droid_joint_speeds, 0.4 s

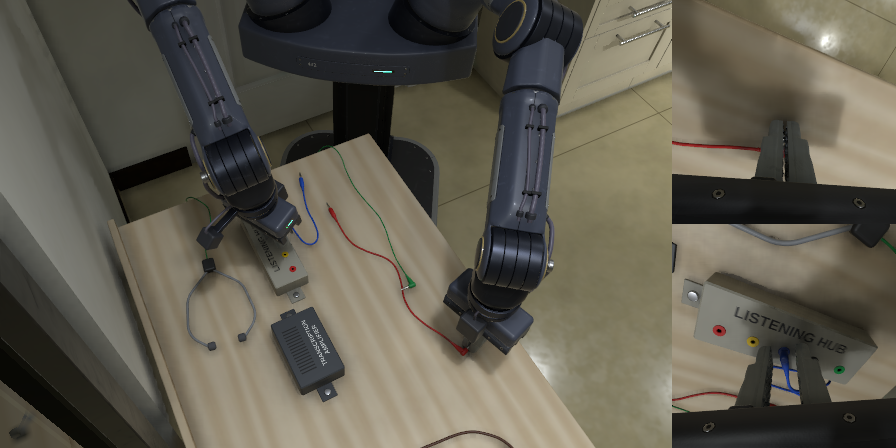R joints 2 66 24 64 -36 71 -122, 568 -78 850, -17 9 -98, -46 -89 0, 20. L joints 7 76 8 32 -28 71 -35, 692 244 816, 3 -2 -100, 62 78 0, 2. Torso joints 522. Camera 1097 97 1667, -57 -8 -82, -14 99 0

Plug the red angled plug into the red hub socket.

[-0.05, -0.08, 0.10, -0.05, 0.04, 0.11, -0.16, 0.82, 0.15, -0.25, 0.26, 0.38, 0.19, -0.12, -0.30, 1.00, 0.000]
